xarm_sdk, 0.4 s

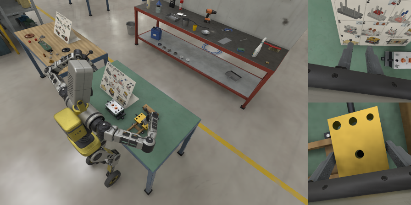R 420 -229 893, 1 50 -87, 100 -1 0, 105. L 389 358 1170, 49 -10 -87, -21 -98 0, 28. Base. Camera -158 -758 2108, 51 39 -77, 67 -74 7
right.set_servo_cartesian([419.8, -229.3, 893.1, -179.9, -30.0, 89.1])
right.set_gripper_position(809)
left.set_servo_cartesian([388.7, 358.0, 1170.1, -179.8, -30.1, -12.0])
left.set_gripper_position(213)
base.move(0.0, 0.0, 0.0)

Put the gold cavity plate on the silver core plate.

right.set_servo_cartesian([419.8, -228.9, 911.7, -179.9, -30.0, 89.1])
right.set_gripper_position(646)
left.set_servo_cartesian([388.7, 358.1, 1170.1, -179.8, -30.1, -12.0])
